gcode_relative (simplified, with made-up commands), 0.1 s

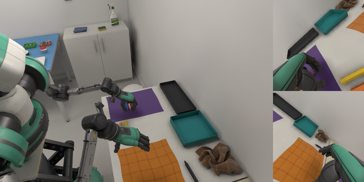R 444 -143 204, 0 0 -100, 100 0 0, 96, tips 15 -12 123, 21 106 124, 4 106 125, -13 107 122, -28 104 102. L 499 209 58, 0 0 -100, -100 5 0, 26, tips 15 -26 125, 23 -67 126, 6 -67 125, -10 -40 66, -21 -39 60. Base. Camera 403 -542 802, 15 77 -63, 97 -24 -5

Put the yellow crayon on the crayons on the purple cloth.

T2 G91 G1 X-5.4 Y-14.9 Z0.4 A-0.1 B0.0 C-0.7 S26.2
